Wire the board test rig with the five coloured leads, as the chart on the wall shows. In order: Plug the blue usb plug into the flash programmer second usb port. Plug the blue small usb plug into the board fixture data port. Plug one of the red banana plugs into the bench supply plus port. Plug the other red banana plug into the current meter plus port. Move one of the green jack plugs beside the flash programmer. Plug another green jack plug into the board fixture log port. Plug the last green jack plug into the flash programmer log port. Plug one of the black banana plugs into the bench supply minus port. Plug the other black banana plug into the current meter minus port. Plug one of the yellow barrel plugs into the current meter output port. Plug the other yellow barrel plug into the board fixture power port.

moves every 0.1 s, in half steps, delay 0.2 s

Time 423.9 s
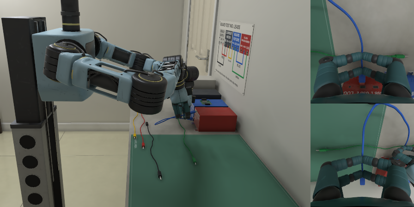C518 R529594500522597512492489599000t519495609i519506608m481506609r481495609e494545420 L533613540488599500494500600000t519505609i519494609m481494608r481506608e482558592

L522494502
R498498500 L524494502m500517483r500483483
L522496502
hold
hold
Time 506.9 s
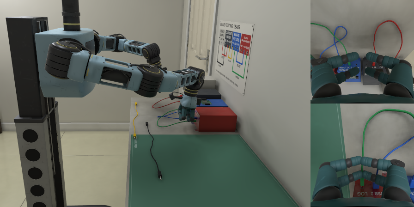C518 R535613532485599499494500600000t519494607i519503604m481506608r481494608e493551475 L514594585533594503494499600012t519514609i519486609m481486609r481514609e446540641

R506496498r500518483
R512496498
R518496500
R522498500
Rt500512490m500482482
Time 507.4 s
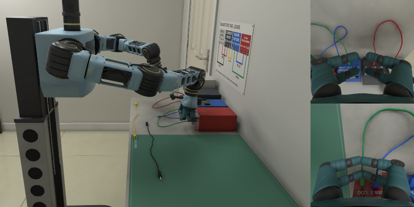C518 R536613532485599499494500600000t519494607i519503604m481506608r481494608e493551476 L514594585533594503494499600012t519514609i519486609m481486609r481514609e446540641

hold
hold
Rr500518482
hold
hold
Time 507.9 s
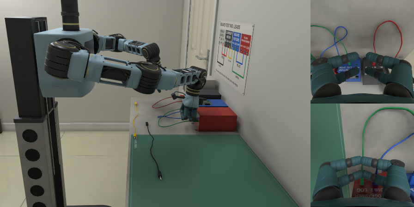C518 R538613533485599499494500600000t519494608i519503605m481506609r481494609e492550479 L514593585533594503494499600012t519514609i519486609m481486609r481514609e446540641

R504498496
R496498496
hold
hold
R496498496
hold
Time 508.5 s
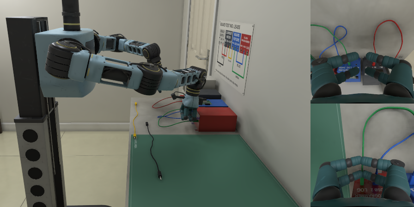C518 R538613533486599499494500600000t519494608i519503605m481506609r481494609e493550478 L515594586533595503494499600012t519514609i519486609m481486609r481514609e446540641

hold
hold
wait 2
R494498496
hold
hold
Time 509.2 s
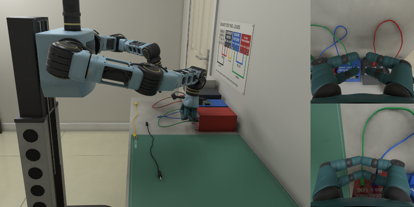C518 R538613532486599499494500600000t519494608i519503605m481506609r481494609e493550477 L515594586533594503494499600012t519514609i519486609m481486609r481514609e446540641

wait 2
Rt500510491i500488490m500484484r500516484
Rt500503496i500496497m500493492r500508492
Rt500495501i500507503m500504499r500496499
Rt500492501i500511504m500508500r500492500
R494498498t500494501m500509501r500491501
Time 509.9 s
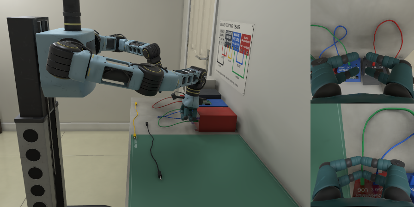C518 R538613532486599499494500600000t519493608i519504605m481506608r481494608e493550476 L515594586533595503494499600012t519514609i519486609m481486609r481514609e446540641

Rm500506502
Rr500498501
Ri500501501
R496490498
R490472496
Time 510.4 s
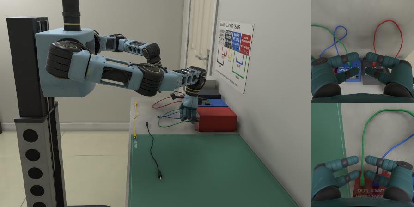C518 R537613532486599499494500600011t519486609i519514608m481514609r481486609e493550476 L515594585533595503494499600012t519514609i519486609m481486609r481514609e446540641

R484450488502504498500t500498500i500502500m500501500r500498500e513482464 L496498492498494500500t500501500i500499500m500498500r500502500
R476430472504512494500 L492498482494486500500
R471430454506522488500i500501500 L488498470490478500500
R467446435508532484500 L485498458486468500500
R467464423510538482500 L483498452482464500500
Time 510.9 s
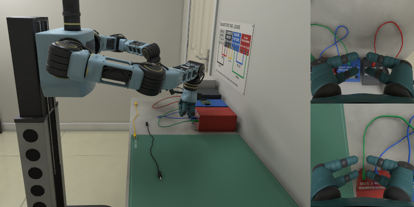C518 R535607531487599500496499600014t519485609i519515609m481515610r481485609e495548471 L514594585532595503492500600014t519515609i519485609m481485609r481515609e446540641

R467476417510542480500 L481498450480460500500
R467482417510542480500 L479498448480458502500
R467482417510542480500 L479498448480458502500
R469484416510544482500 L479500446480456502500
R469486414510544482500 L479500446480456502500
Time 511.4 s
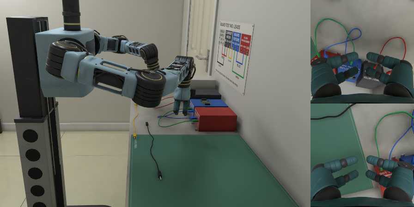C518 R530599518502600507520492598015t519484609i519515609m481515610r481484609e494549446 L511594576532595500468511594014t519515609i519485609m481484609r481516609e450542639

R469488412510544484500e454496401 L479502444480456502500e532510481
R467492411508546484500 L479502444482456504500
R465494409506546488500 L479504442482456504500
R465498409506546490500 L479506442482454506500
R465500407504546494500 L477508442484454508500
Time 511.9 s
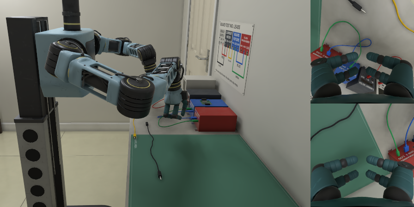C518 R524596500519598511548481585015t519484609i519515609m481515610r481484609e486550425 L507594565530595496439522576014t519515609i519485609m481484609r481516609e456545636

R465504407504544496500 L477510440484454508500
R465506407502544500500 L477512440486454510500
R462510405502544504500 L477514438486454512500
R462514405502544508500 L477516438488454512500
R462516405500544512500 L477518438488454514500
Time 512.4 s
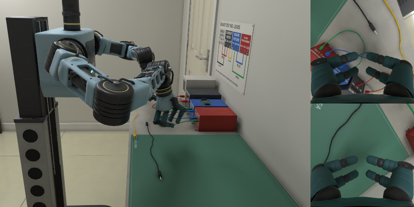C518 R517596482526596507571476566015t519484609i519515609m481515610r481484609e474548409 L503596553526596495418525551014t519515609i519485609m481484609r481516609e464549629

R460518405500544514500 L477520438490456514500
R460520403500544516500 L477520438490456516500
R463524407500544518500 L477524440490456516500
R465528411500542518500 L479530442492454518500
R471540426500540520500 L483540452496456518500e521528452
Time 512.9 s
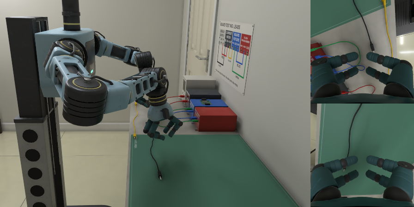C518 R510600462519598502589482542015t519484609i519515609m481515610r481484609e459544398 L499600541517598495404518521014t519515609i519485609m481484609r481516609e472555619

R479556446500538524500 L487556466500460522500
R487562466502532524500 L492562480504466520500
R494558484502524520500 L496558490506474518500
R496544494502516514500 L498544496504482514500
R496524498500510508500 L498526500
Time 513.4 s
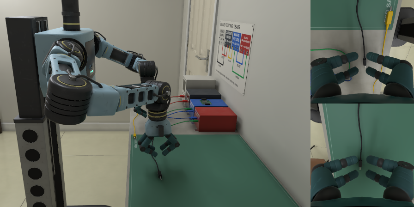C518 R505610450505600500598495518015t519484609i519515609m481515610r481484609e451542395 L496609533505600498400505494014t519515609i519485609m481484609r481516609e476561609

R496510502
R498502502 L496504502500498500500
hold
hold
hold
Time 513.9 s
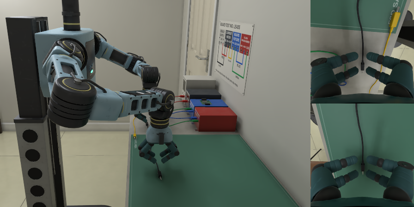C518 R505614450500600500599500512015t519484609i519515609m481515610r481484609e453544395 L496614532500600500401500488014t519515609i519485609m481484609r481516609e476564607

hold
hold
R500498504
R500498506 L500498504
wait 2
L498500502
hold
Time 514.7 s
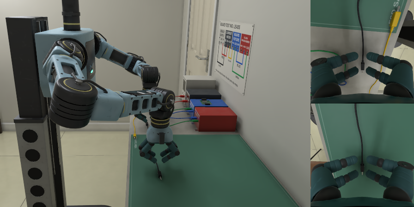C518 R505614450500600500599500512015t519484609i519515609m481515610r481484609e453544396 L496614533500600500401500488014t519515609i519485609m481484609r481516609e475564607

hold
R498510504 L496512502
R498524506500502500500 L494524504500502500500
R498540508500504500500 L494540504
R498550506 L494550504
R496548504500504498500e510512508 L494548504500502500500
R496538504500502498500 L496540504
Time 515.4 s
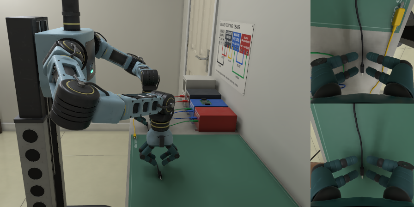C518 R505618451500600500599500511015t519484609i519515609m481515610r481484609e454546396 L495618533500600500401500488014t519515609i519485609m481484609r481516609e475565607

R498522502
L496512502
hold
Rm500501500
Lt500501501m500500501r500500501
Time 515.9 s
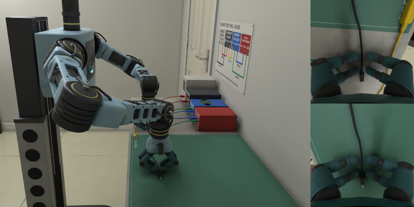C518 R505624451500600500600500509015t519484609i519515609m481515609r481484609e455547397 L495624533500600500401500489014t519515609i519485609m481484609r481515609e473567607

Li500499501
Rt500505500i500495500m500495500r500505500 Lt500496501i500504501m500504501r500496501
hold
Rt500505500i500495500 Lt500495500i500505500m500505500r500495500
Rt500505500i500495500m500495500r500504500 Lt500495500i500505500m500505500r500495500
Rt500504501i500496501m500496501r500504501 Lt500495500i500505500m500505500r500495500
Rt500504501i500496501m500496501r500504501 Lt500496501i500504501m500504501r500496501
Rt500505500i500495500m500501500r500499500 Lt500496501i500504501m500499501r500501501
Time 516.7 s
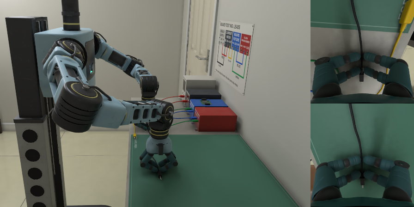C518 R505624451500600500600500509003t519491608i519510609m481510608r481489608e455547397 L495624533500600500401500489003t519509609i519490608m481490609r481510609e473568607

Rt500505500i500495500m500501500r500499500 Lt500495500i500505500m500499500r500501500
Rt500506500i500494500 Lt500495500
Rt500503497i500496496m500496497r500504497 Lt500498499i500504499
Rt500504496i500494495m500493496r500506496 Lt500494495i500509493m500509494r500491494
Rt500505495i500492494r500507496 Lt500490490i500516485m500516487r500484487
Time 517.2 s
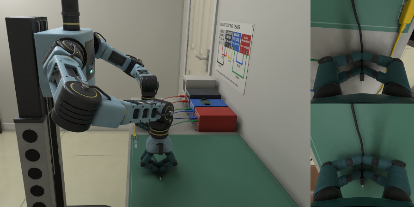C518 R505624451501600500600499509000t519495611i519507611m481509609r481490609e455547397 L495624533500600500401500489000t519505610i519492610m481490609r481509609e473567607

Rt500504498i500494497m500496499r500504499 Lt500489490i500517485
Rt500504498i500494497 Lt500491493i500513489m500510492r500490492
Rm500498499 Lt500493495i500510493m500507495r500493495
Lt500495496i500507495m500505497r500496497
Lt500497498i500504497m500502499r500499499
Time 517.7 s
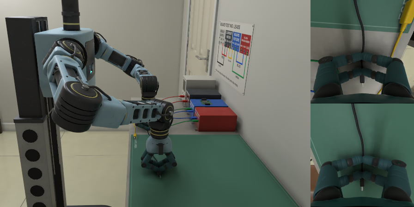C518 R505624451501600500600499509000t519495610i519507610m481506608r481493608e455547397 L495624533500600500401500489000t519504609i519494609m481494607r481506607e473568607

hold
Lm500502499
hold
R498496502 L500498502
R498488502 L500488502
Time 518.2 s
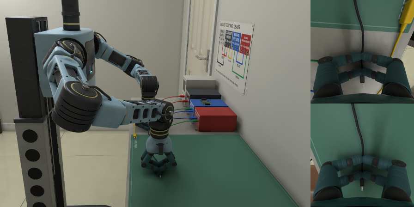C518 R505624451501600500600499509000t519495610i519507610m481506608r481494608e455547397 L495624533500600500401500489000t519505609i519493609m481494607r481506607e473567607

R498464502500498500500 L500464500500502498500
R500436504500494498500t500504497m500497498r500503498 L502436498500506496500r500498499
R502420508498486492500i500493495 L504420496498516490500i500506497r500497499
R506418514496474486500t500505496i500492495m500496497r500504497 L512418492496526484500t500496497i500507496m500503498r500496498
R510426518494466480500i500492494m500495497r500505497 L516428488496536480500m500504498
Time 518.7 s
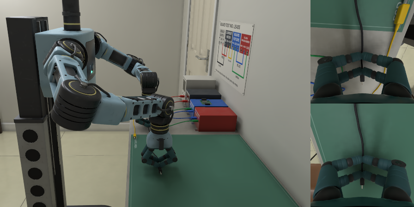C518 R505618452501600500599499511000t519495610i519507610m481506608r481494608e454546397 L495618533501600500400501491000t519505609i519493609m481494607r481506607e474566607

R512434522494460478500t500506495i500491493m500494496r500505496 L520436486494540476500t500495497i500508495m500505497r500495497e516464506
R514440522494460478500r500506496 L522440486494544474500t500495496i500508494
R514444522494458478500i500490493m500493495r500507495 L522444486494544474500t500494496i500509494m500506496r500494496
R514444520494460478500t500507494i500490492 L522446486494544474500t500494495i500509493m500506495r500494495
R514446520494460478500i500489492m500492494r500508494 L520446486494542474500i500510493m500507495r500493495
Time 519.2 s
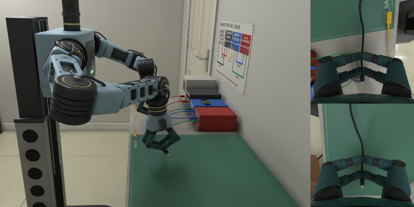C518 R508604455514599498593487534000t519495610i519507610m481506608r481494608e453543396 L499604530515599494402516515000t519505609i519493609m481494608r481506608e477560608

R510452518494464480500i500488491 L518452488494538478500t500493495i500511492m500507494r500493494
R508462516496470484500t500508494m500491493r500509493 L514462490494530482500m500508494r500492494
R506474512496480488500i500488490m500491492 L510474494496522488500t500493494i500512491m500509493r500491493
Rt500508493i500487490m500490492r500510492 L504486496498512492500t500492494
R500492504t500509493i500487489m500490491 Lt500492493i500513490m500510492r500490492
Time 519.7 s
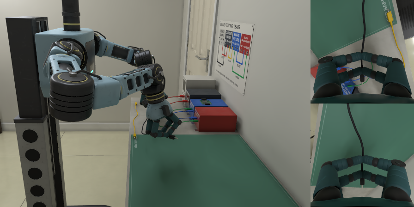C518 R511595458528596500579477556000t519495609i519507610m481506608r481494608e453541395 L503595527527595484413531538000t519504609i519493609m481494608r481506608e478555611

Ri500486489m500489491r500511491
Rt500509492i500486488m500489490r500511490 L498498502t500491492i500514488m500511491r500489491
Rt500510492i500485487m500488490r500512490
Rm500488489r500512489 Lt500490492i500515488m500512490r500488490
Rt500510491i500484486m500487489r500513489 Li500515487 B500503500
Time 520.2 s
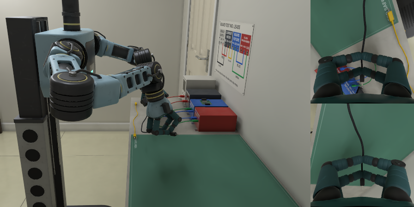C518 R511594459530596500577476559000t519495609i519506610m481505608r481494608e453540395 L504594527529594483415533541000t519505609i519493609m481494608r481506608e478554611

Rm500487488r500513488 Lt500490491i500516486m500513489r500487489 B500512500
Rt500511491i500483485m500486488r500514488 Lt500489491 B500524500
Rt500511490i500483484m500486487r500514487 L498500508t500489490i500517485m500514488r500486488 B500535500
Lm500514487r500486487 B500545500
Rt500512489i500482483m500485486r500515486 Lt500488489i500517484 B500554500
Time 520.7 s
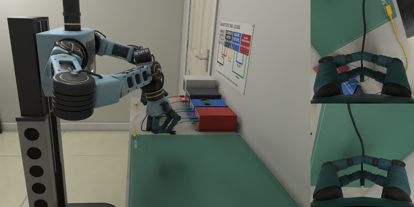C518 R511594464530596500577476559000t519495609i519506610m481505608r481494608e453540400 L504594533529594483415533541000t519504609i519493609m481494608r481506608e477554617

Rm500485485r500516485 Li500518483m500515486r500485486 B499561500
Ri500481482m500484485 Lm500516485r500485485 B499565500
Lt500487488i500519482 B500567500
Lm500516484r500484484 B500567501
R500500500 Li500519481m500517484 B500565501
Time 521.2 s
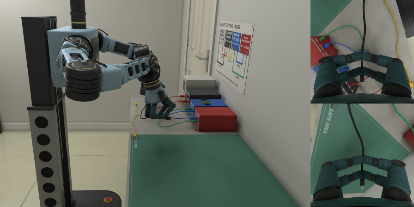C518 R509594496530595500577476559000t519495609i519506609m481505608r481494608e451540429 L501594564529594483415533541000t519504609i519494609m481494608r481506608e475554645

Lt500487487m500517483r500483483 B500560500
B500553500
B499545500
B500535500
B500524500
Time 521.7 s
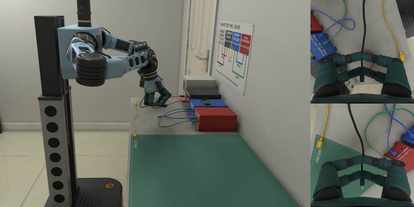C518 R507594529530596499577476559000t519495609i519506609m481505608r481494608e449540462 L500594597529594483415533541000t519504609i519494609m481494608r481506608e473554678

B500512500
hold
hold
hold
hold
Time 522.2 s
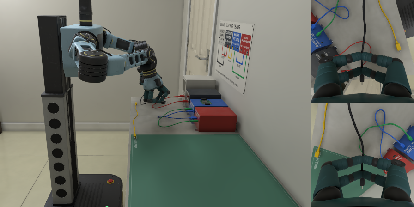C518 R507594537530596500577476559000t519495609i519506609m481505608r481494608e448540473 L499594605529594483415533541000t519504609i519494609m481494608r481506608e473554689

hold
R500498518500494500500 L502500512502506500500
R504498532500486500500 L508500518504514500500
R511498552500476500500 L514502530508522500500
R515498572500468500500 L521502540512530500500
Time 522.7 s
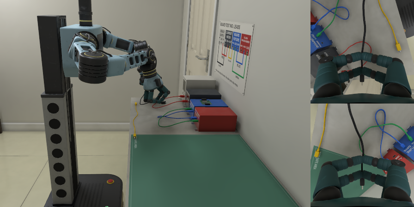C518 R507594537530596500576476560000t519495609i519506609m481505608r481494608e448540473 L499594605528594483416533542000t519504609i519494609m481494608r481505608e473554689

R519498588500462500500 L525504548514536500500
R519498596500458500500 L527504554516542500500
R522498602500454500500 L529504556516544500500
R522500604500454500500t500513488i500481481m500484484r500517484 L531504558518544502500
R522500604500452500500i500480480m500483483r500517483 L531504558518544502500
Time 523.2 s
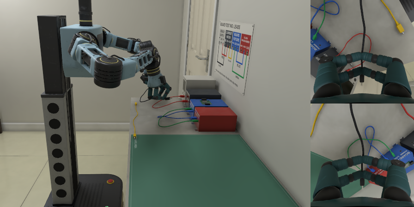C518 R510594552528596507561477576000t519495609i519506609m481505608r481494608e460545479 L504595613525596485428529563000t519504609i519494609m481494608r481505608e470551694

R522498604500454500500 L531504558518544500500
R522498604500452500500e565510575 L531504558516544500500
R522498604500454500500e561506577 L529504558516544500500
R522498604500454498500 L529504558518544500500
R522498604500454498500 L529504556518546500500
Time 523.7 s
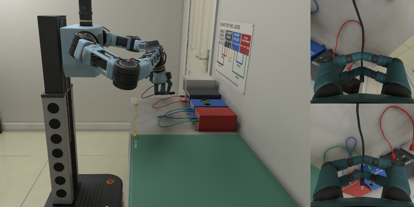C518 R515594573524596514534478591000t519495609i519506609m481505608r481494608e474550492 L510596624521597489450520584000t519504609i519494609m481494608r481505608e467548699

R522498602502454498500 L531508556518546502500
R521498598502454500500 L531514554516544506500
R517498586502460500500 L533530548514540514500
R515498570500468500500 L531548538512534522500
R509498544500480498500 L528564524508526530500
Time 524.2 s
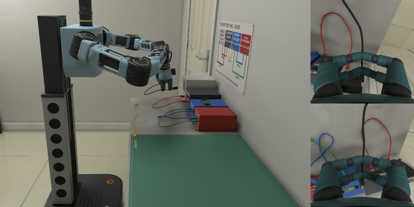C518 R520594593518596521504478597000t519496609i519506609m481505608r481494608e484551508 L517598636516599495478509597000t519504609i519494609m481494608r481505608e465546702

R504498524 L524574512507518536500
L518566506505512534500
R500498502502498500500 L514552502502508526500
L506532500
hold
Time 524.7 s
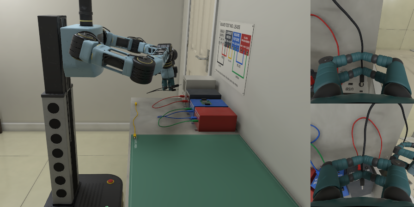C518 R522594600516596522493478597000t519496609i519506609m481505608r481494608e487551517 L522609640496600498492501600000t519504609i519494609m481494608r481505608e470549696

L498506500500500502500
hold
R498500498
hold
hold
hold
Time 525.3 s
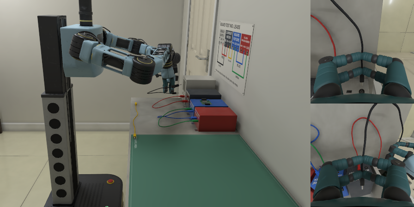C518 R522594600515596523492478597000t519496609i519506609m481505608r481494608e487551516 L522614640489599499494501600000t519504609i519494609m481494608r481505608e472551692

R496500498 L498498498
R496500496 L500498496
hold
hold
L498498500
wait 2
L512498502e510492490
